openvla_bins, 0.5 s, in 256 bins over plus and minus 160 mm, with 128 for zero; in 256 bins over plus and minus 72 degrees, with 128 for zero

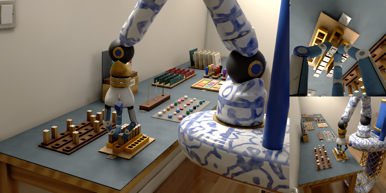R -80 110 1116, -6 96 29, -88 -18 43, 10, tips 0 -24 147, 7 4 146, -7 4 146. Base. Camera 482, 4 -96 -28

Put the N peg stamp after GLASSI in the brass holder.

128 131 129 128 128 128 0 128 128 128 128 128 128 128 128 128 128 128 128
